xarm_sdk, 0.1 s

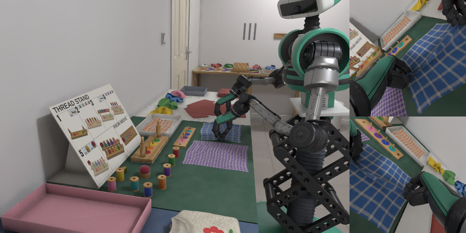R 394 -148 45, -1 4 -100, 99 14 -1, 0, tips 16 43 122, 21 56 125, 4 56 124, -13 52 122, -28 54 109. L 380 54 17, 0 -4 -100, -99 15 -1, 0, tips 16 -44 122, 21 -58 125, 4 -59 124, -12 -55 122, -27 -57 110. Base. Camera 331 1307 496, 21 -93 -30, -97 -22 1
right.set_servo_cartesian([393.6, -147.7, 45.0, -179.5, -2.5, 98.0])
right.set_gripper_position(0)
right.move_thumb(15.9, 42.7, 122.0)
right.move_index(20.7, 55.9, 124.6)
right.move_middle(3.5, 56.3, 123.9)
right.move_ring(-12.5, 52.4, 121.6)
right.move_little(-27.7, 54.3, 109.4)
left.set_servo_cartesian([379.5, 53.8, 16.6, -179.6, -2.3, -98.6])
left.set_gripper_position(0)
left.move_thumb(16.3, -43.8, 122.0)
left.move_index(21.2, -57.7, 125.0)
left.move_middle(4.0, -59.1, 123.9)
left.move_ring(-12.3, -55.2, 121.6)
left.move_little(-27.2, -56.6, 109.6)
base.move(0.0, 0.0, 0.0)

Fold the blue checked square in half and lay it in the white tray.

right.set_servo_cartesian([393.9, -147.8, 45.2, -179.5, -2.5, 98.0])
right.set_gripper_position(2)
right.move_thumb(17.0, 52.8, 118.0)
right.move_index(20.3, 49.2, 122.2)
right.move_middle(3.8, 54.1, 123.1)
right.move_ring(-12.5, 52.4, 121.7)
left.set_servo_cartesian([382.8, 53.4, 27.3, -179.6, -2.3, -98.1])
left.move_thumb(17.0, -52.5, 118.6)
left.move_index(20.7, -50.4, 122.5)
left.move_middle(4.2, -57.8, 123.7)
left.move_ring(-12.3, -55.1, 121.6)
left.move_little(-27.0, -56.6, 109.6)
base.move(0.1, -0.3, 0.0)
